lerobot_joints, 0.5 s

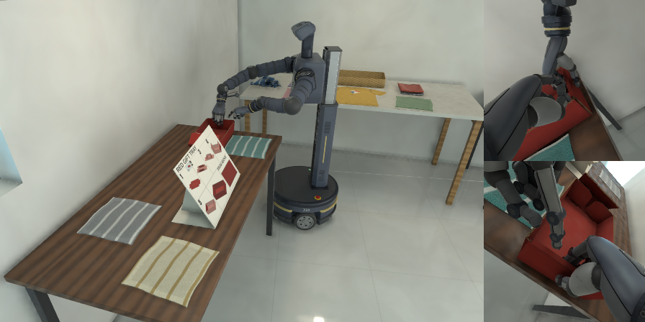R joints 81 -4 -92 53 101 -49 -30, 583 167 825, 0 0 -100, 18 98 0, 4, tips 15 38 124, 21 57 125, 5 57 124, -12 57 121, -28 56 109. L joints 77 73 -101 135 13 -48 78, 481 210 860, 33 -10 -94, -90 26 -34, 0, tips 33 -78 94, 29 -110 122, 5 -40 64, -10 -38 59, -22 -38 55. Torso joints 614. Base. Camera 375 2167 1703, 4 -87 -50, -100 -3 -1
{"right_j1.pos": 80.5, "right_j2.pos": -3.5, "right_j3.pos": -92.3, "right_j4.pos": 52.7, "right_j5.pos": 101.1, "right_j6.pos": -49.4, "right_j7.pos": -30.0, "right_grip.pos": 5, "right_thumb_x.pos": 14.8, "right_thumb_y.pos": 37.7, "right_thumb_z.pos": 124.0, "right_index_x.pos": 20.7, "right_index_y.pos": 56.9, "right_index_z.pos": 125.0, "right_middle_x.pos": 4.5, "right_middle_y.pos": 57.3, "right_middle_z.pos": 124.0, "right_ring_x.pos": -12.1, "right_ring_y.pos": 57.3, "right_ring_z.pos": 121.0, "right_little_x.pos": -28.1, "right_little_y.pos": 56.0, "right_little_z.pos": 109.1, "left_j1.pos": 77.3, "left_j2.pos": 72.8, "left_j3.pos": -100.9, "left_j4.pos": 135.0, "left_j5.pos": 13.4, "left_j6.pos": -48.5, "left_j7.pos": 78.0, "left_grip.pos": 0, "left_thumb_x.pos": 33.2, "left_thumb_y.pos": -78.1, "left_thumb_z.pos": 94.3, "left_index_x.pos": 28.8, "left_index_y.pos": -109.6, "left_index_z.pos": 121.6, "left_middle_x.pos": 5.2, "left_middle_y.pos": -40.3, "left_middle_z.pos": 64.1, "left_ring_x.pos": -9.8, "left_ring_y.pos": -37.6, "left_ring_z.pos": 58.8, "left_little_x.pos": -21.9, "left_little_y.pos": -37.6, "left_little_z.pos": 54.9, "t1.pos": 614.0, "forward.pos": 0.0, "left.pos": 0.0, "turn_left.pos": 0.0}

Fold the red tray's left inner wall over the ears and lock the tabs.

{"right_j1.pos": 80.4, "right_j2.pos": -3.5, "right_j3.pos": -92.3, "right_j4.pos": 52.7, "right_j5.pos": 101.0, "right_j6.pos": -49.2, "right_j7.pos": -29.9, "right_grip.pos": 1, "right_thumb_x.pos": 14.8, "right_thumb_y.pos": 49.7, "right_thumb_z.pos": 120.0, "right_index_x.pos": 20.8, "right_index_y.pos": 49.4, "right_index_z.pos": 122.0, "right_middle_x.pos": 4.5, "right_middle_y.pos": 54.8, "right_middle_z.pos": 123.0, "right_ring_x.pos": -11.8, "right_ring_y.pos": 56.0, "right_ring_z.pos": 120.3, "right_little_x.pos": -27.1, "right_little_y.pos": 54.0, "right_little_z.pos": 109.1, "left_j1.pos": 75.8, "left_j2.pos": 72.2, "left_j3.pos": -101.1, "left_j4.pos": 134.3, "left_j5.pos": 11.3, "left_j6.pos": -48.2, "left_j7.pos": 79.1, "left_grip.pos": 0, "left_thumb_x.pos": 32.8, "left_thumb_y.pos": -78.5, "left_thumb_z.pos": 94.4, "left_index_x.pos": 28.8, "left_index_y.pos": -109.6, "left_index_z.pos": 121.6, "left_middle_x.pos": 5.2, "left_middle_y.pos": -40.4, "left_middle_z.pos": 64.0, "left_ring_x.pos": -9.8, "left_ring_y.pos": -37.6, "left_ring_z.pos": 58.7, "left_little_x.pos": -21.8, "left_little_y.pos": -37.5, "left_little_z.pos": 54.5, "t1.pos": 613.9, "forward.pos": 0.0, "left.pos": 0.0, "turn_left.pos": 0.0}
